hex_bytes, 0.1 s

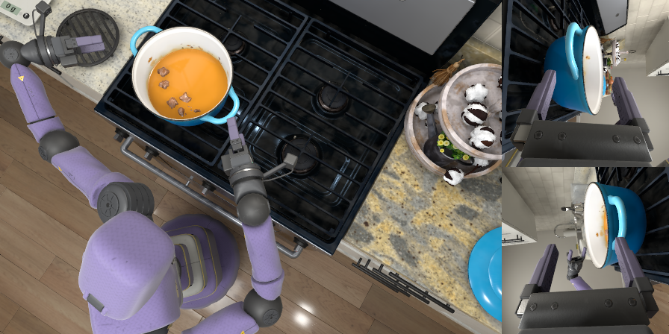R -30 769 225, -21 22 95, 20 96 -18, 68. L -361 806 453, 93 22 29, 30 -91 -28, 68. Camera 999, 0 98 19, 100 0 0

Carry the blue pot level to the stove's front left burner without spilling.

8067F87F880080080000080080080080080080000F
